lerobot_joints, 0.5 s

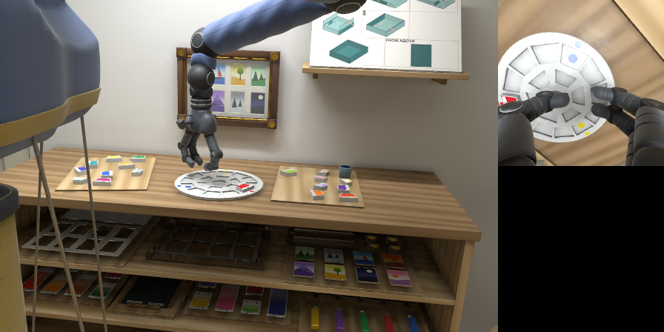R joints 81 48 -107 112 -70 -15 102, 638 -264 850, 1 0 -100, 64 77 0, 35, tips 0 -30 159, 15 28 160, -15 28 160. Torso joints 825. Base. Camera -689 -570 1263, 95 12 -29, 13 -99 3
{"j1.pos": 80.9, "j2.pos": 47.7, "j3.pos": -106.6, "j4.pos": 112.2, "j5.pos": -70.5, "j6.pos": -15.1, "j7.pos": 102.4, "grip.pos": 23, "thumb_x.pos": 0.0, "thumb_y.pos": -29.6, "thumb_z.pos": 159.0, "index_x.pos": 15.2, "index_y.pos": 28.4, "index_z.pos": 160.5, "middle_x.pos": -15.2, "middle_y.pos": 28.1, "middle_z.pos": 159.9, "t1.pos": 825.2, "forward.pos": 0.0, "left.pos": 0.0, "turn_left.pos": 0.0}

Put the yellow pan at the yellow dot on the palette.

{"j1.pos": 79.8, "j2.pos": 31.0, "j3.pos": -102.8, "j4.pos": 101.1, "j5.pos": -73.7, "j6.pos": -12.4, "j7.pos": 119.6, "grip.pos": 23, "thumb_x.pos": 0.0, "thumb_y.pos": -29.5, "thumb_z.pos": 159.1, "index_x.pos": 15.2, "index_y.pos": 28.5, "index_z.pos": 160.4, "middle_x.pos": -15.2, "middle_y.pos": 28.3, "middle_z.pos": 159.8, "t1.pos": 825.0, "forward.pos": 0.0, "left.pos": 0.0, "turn_left.pos": 0.0}
